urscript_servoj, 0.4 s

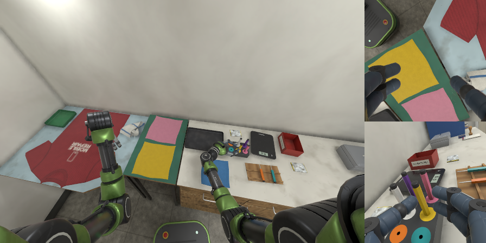R joints -7 3 71 -99 -53 -145, 547 -388 971, 10 -97 -22, -98 -5 -19, 19, tips 0 -19 145, 12 17 147, -12 17 147. L joints 9 15 121 -20 -100 -158, 528 333 1150, -1 0 -100, 75 66 0, 66, tips 0 42 145, 12 -41 146, -12 -41 146. Torso joints 768. Base. Camera 112 -5 1771, 65 -4 -76, -7 -100 0
servoj([-0.1225, 0.0566, 1.2319, -1.7353, -0.9293, -2.5268]) # right
rq_move(217) # right
set_thumb([0.000, -0.019, 0.145]) # right
set_index([0.012, 0.017, 0.147]) # right
set_middle([-0.012, 0.017, 0.147]) # right
servoj([0.1624, 0.2571, 2.1069, -0.3540, -1.7386, -2.7597]) # left
rq_move(122) # left
set_thumb([0.000, 0.042, 0.145]) # left
set_index([0.012, -0.041, 0.146]) # left
set_middle([-0.012, -0.041, 0.146]) # left
set_torso([0.768])
set_base([0.000, 0.000, 0.0000])

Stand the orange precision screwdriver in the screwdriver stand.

servoj([-0.0616, 0.0307, 1.4362, -1.5022, -1.1116, -2.4647]) # right
rq_move(216) # right
set_thumb([0.000, -0.018, 0.145]) # right
set_base([0.000, 0.000, 0.0002])
